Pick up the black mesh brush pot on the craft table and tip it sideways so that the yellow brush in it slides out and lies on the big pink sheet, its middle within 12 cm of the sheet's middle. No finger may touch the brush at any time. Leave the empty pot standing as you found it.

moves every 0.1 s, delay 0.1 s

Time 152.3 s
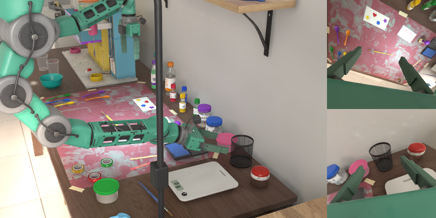C525 R550692583591534522524500403100e418641522 L463646696500600500553500415104e387602644

hold
hold
hold
hold
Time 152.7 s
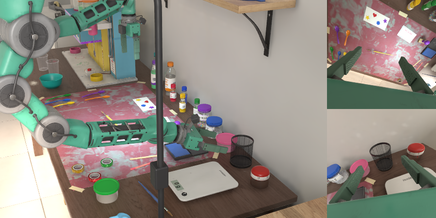C525 R550692583591534522524500403104e416641521 L463646696500600500553500415104e387602644

hold
hold
hold
hold
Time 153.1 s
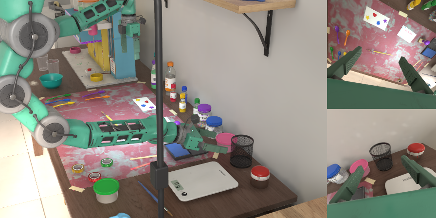C525 R550692583591534522524500403104e416641521 L463646696500600500553500415104e387602644

hold
hold
hold
hold
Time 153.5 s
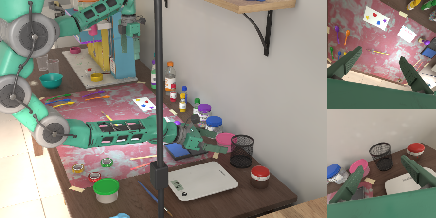C525 R550692583591534522524500403104e416641521 L463646696500600500553500415104e387602644

done
